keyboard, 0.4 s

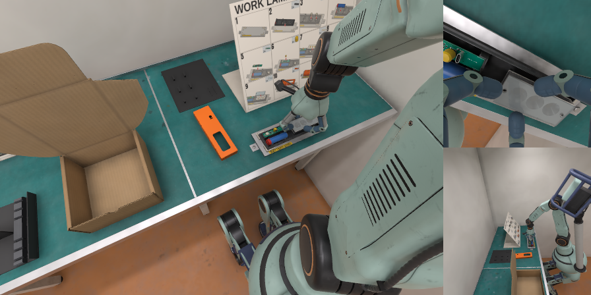R 230 515 339, 3 100 1, 91 -3 41, 37, tips 0 -25 132, 24 13 133, -24 13 133. Base. Head -25 63. Camera 547, 0 89 45, 100 0 0

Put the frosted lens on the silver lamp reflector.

> z5 thumb 0 -6 0 index 5 3 1 middle -5 3 1
